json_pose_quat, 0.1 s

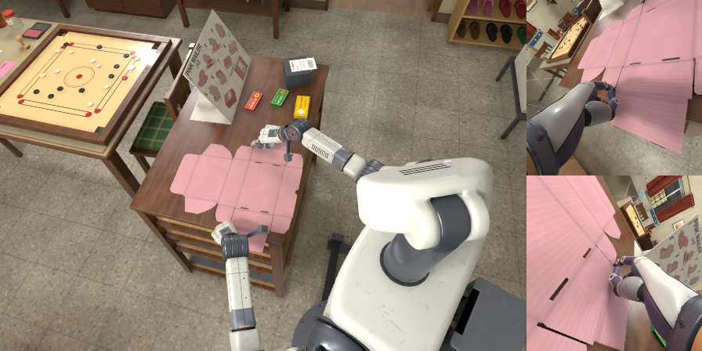R 658 -399 823, 26 -21 -94, 90 42 15, 0, tips 33 78 95, 28 110 121, 5 40 64, -10 38 59, -22 37 55. L 517 7 829, 1 0 -100, -91 41 -1, 0, tips 33 -78 94, 28 -109 122, 5 -40 64, -10 -37 59, -22 -38 54. Base. Camera 98 271 1965, 36 -40 -84, -81 -59 -7
{"right": {"position": [0.658, -0.399, 0.823], "rotation": [0.167, 0.538, 0.826, -0.020], "gripper": 0.000, "thumb": [0.033, 0.078, 0.095], "index": [0.028, 0.110, 0.121], "middle": [0.005, 0.040, 0.064], "ring": [-0.010, 0.038, 0.059], "little": [-0.022, 0.037, 0.055]}, "left": {"position": [0.517, 0.007, 0.829], "rotation": [0.002, -0.541, 0.841, -0.003], "gripper": 0.000, "thumb": [0.033, -0.078, 0.094], "index": [0.028, -0.109, 0.122], "middle": [0.005, -0.040, 0.064], "ring": [-0.010, -0.037, 0.059], "little": [-0.022, -0.038, 0.054]}, "base": [0.000, 0.000, 0.000]}

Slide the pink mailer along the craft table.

{"right": {"position": [0.625, -0.385, 0.822], "rotation": [0.151, 0.537, 0.830, -0.010], "index": [0.030, 0.109, 0.122], "ring": [-0.010, 0.038, 0.058]}, "left": {"position": [0.489, 0.024, 0.827], "rotation": [0.001, -0.541, 0.841, 0.000], "index": [0.029, -0.109, 0.122], "middle": [0.005, -0.041, 0.064]}}
